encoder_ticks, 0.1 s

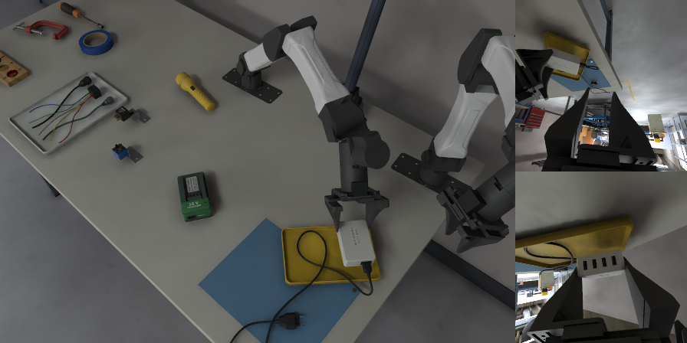R joints 65 45 65 25 106 16, 342 225 857, 53 49 -69, -68 74 1, 66. L joints -32 -1 87 79 61 -66, 338 419 1005, 44 -29 -85, 60 80 3, 36. Camera 847 389 1713, -46 -40 -79, -63 78 -3
2788,2563,2792,2338,3250,2233,66,1685,2038,3040,2952,2747,1301,36

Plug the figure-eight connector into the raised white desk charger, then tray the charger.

2790,2564,2792,2339,3254,2239,56,1685,2038,3040,2952,2747,1301,36
